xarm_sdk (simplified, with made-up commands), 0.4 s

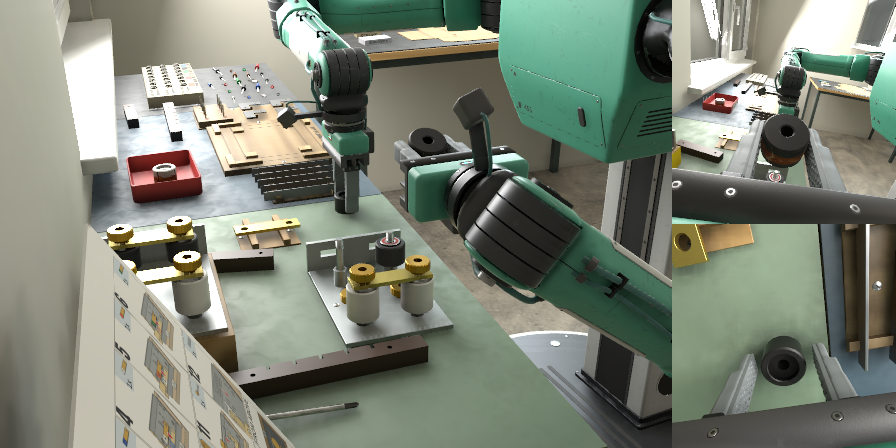R 459 -101 22, 0 0 -100, -10 -100 0, 54. L 524 293 238, -9 -100 1, -100 9 1, 39. Base. Camera 879 964 504, -32 -85 -42, -93 37 -3
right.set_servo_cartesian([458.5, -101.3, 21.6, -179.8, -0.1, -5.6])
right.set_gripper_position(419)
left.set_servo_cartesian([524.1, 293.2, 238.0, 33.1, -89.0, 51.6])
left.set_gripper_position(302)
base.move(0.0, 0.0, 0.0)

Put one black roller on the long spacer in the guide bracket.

right.set_servo_cartesian([459.4, -100.7, 22.1, -179.8, -0.2, -5.6])
left.set_servo_cartesian([524.3, 293.1, 238.0, 34.3, -89.0, 50.3])
left.set_gripper_position(224)
base.move(0.0, -0.1, 0.0)
